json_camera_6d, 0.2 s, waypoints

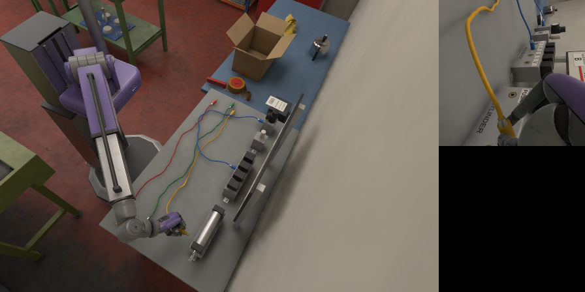R -152 337 981, 48 70 53, 50 -72 49, 0, tips 15 37 121, 16 62 122, 7 33 71, -8 28 64, -17 31 57. Base. Camera 1126, 10 -51 -86
{"arm": {"position": [-0.152, 0.337, 0.981], "rotation": [-0.723, -0.034, 0.690, 0.499, -0.716, 0.488], "gripper": 0.000, "thumb": [0.015, 0.037, 0.121], "index": [0.016, 0.062, 0.122], "middle": [0.007, 0.033, 0.071], "ring": [-0.008, 0.028, 0.064], "little": [-0.017, 0.031, 0.057]}, "base": [0.000, 0.000, 0.000]}

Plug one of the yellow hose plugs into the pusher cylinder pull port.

{"arm": {"position": [-0.148, 0.339, 0.981], "rotation": [-0.731, -0.025, 0.682, 0.484, -0.724, 0.492], "gripper": 0.000, "thumb": [0.019, 0.061, 0.109], "index": [0.020, 0.037, 0.113], "middle": [0.007, 0.033, 0.071], "ring": [-0.009, 0.029, 0.063], "little": [-0.016, 0.031, 0.058]}, "base": [0.000, 0.000, 0.000]}
